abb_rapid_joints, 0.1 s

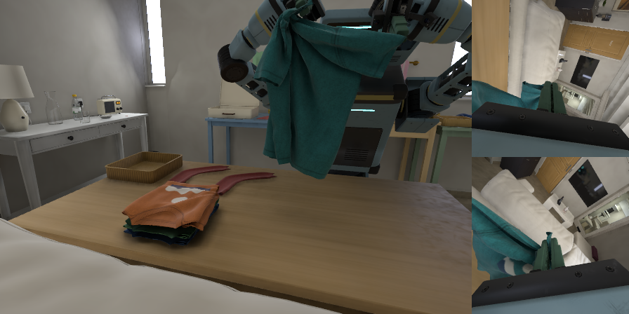R joints 150 30 -65 95 58 -94 -4, 612 -153 506, 91 2 -42, 37 -50 78, 6. L joints 153 18 -77 94 59 -94 -18, 601 42 445, 88 0 -48, 48 1 88, 2. Torso joints 298. Base. Camera 1256 -101 354, -92 -29 -27, -30 95 0
T_ROB_R: MoveAbsJ [149.9,30.3,-65.2,94.6,57.7,-93.8,-4.3], vmax, fine, tool0;
T_ROB_R: g_MoveTo 5.8;
T_ROB_L: MoveAbsJ [152.6,17.5,-76.5,93.9,59.0,-94.3,-18.1], vmax, fine, tool0;
T_ROB_L: g_MoveTo 1.9;
Set_torso [297.8];
Set_base [0.0,0.0,0.0];

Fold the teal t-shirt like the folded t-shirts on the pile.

T_ROB_R: MoveAbsJ [149.8,30.4,-65.3,94.5,57.7,-93.7,-4.5], vmax, fine, tool0;
T_ROB_R: g_MoveTo 4.7;
T_ROB_L: MoveAbsJ [152.6,17.4,-76.6,93.7,58.9,-94.2,-18.2], vmax, fine, tool0;
T_ROB_L: g_MoveTo 2.4;
Set_base [-0.3,13.9,0.0];
